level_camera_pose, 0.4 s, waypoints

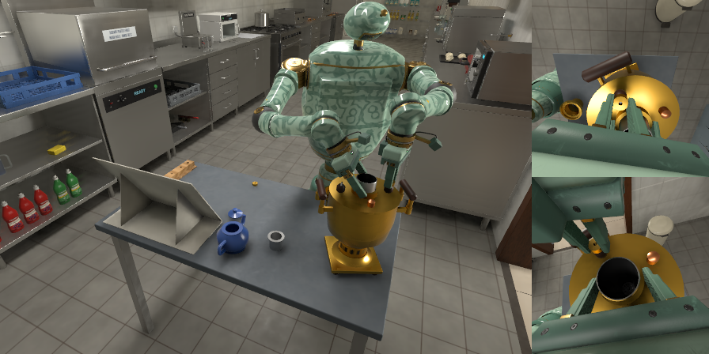R 287 496 759, 58 77 -27, -42 -1 -91, 75. L 357 478 758, 1 100 0, -60 1 -80, 23. Base. Camera 788, 0 52 85, 100 0 0
R572624440558577473458499409075 L589620440501600500440501420023 B500500500

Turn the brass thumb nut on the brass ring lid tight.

R572624440558577473458500409065 L589619440501600500424501435000
